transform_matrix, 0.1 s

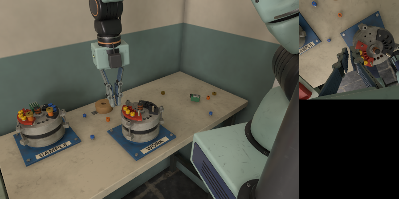R 400 282 153, 0 0 -100, 13 -99 0, 8. Base. Camera -203 349 513, 82 -25 -52, -29 -96 0
matrix: 0.991 0.132 -0.002 0.400 0.132 -0.991 0.002 0.282 -0.001 -0.002 -1.000 0.153; gripper: 0.008
base: 0.000 0.000 0.000

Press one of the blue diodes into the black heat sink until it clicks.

matrix: 0.992 0.123 -0.002 0.411 0.123 -0.992 0.002 0.325 -0.001 -0.002 -1.000 0.115; gripper: 0.009
